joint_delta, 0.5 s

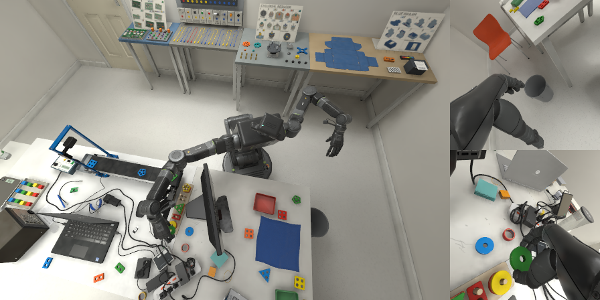R joints -28 102 61 55 109 -74 -33, 530 -652 131, 0 0 -100, 99 14 0, 45, tips 15 16 124, 25 76 125, 6 76 125, -10 43 56, -22 42 51. L joints 105 139 -75 127 123 -68 -39, 247 471 74, 1 0 -100, -91 42 0, 96, tips 15 12 123, 21 -106 124, 4 -106 125, -13 -107 122, -28 -104 102. Torso joints 87. Base. Camera 656 -335 1163, -46 8 -88, 23 97 -3

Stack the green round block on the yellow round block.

R507416488556481515465486t502517497i498491499m500492498r500500500l500500500
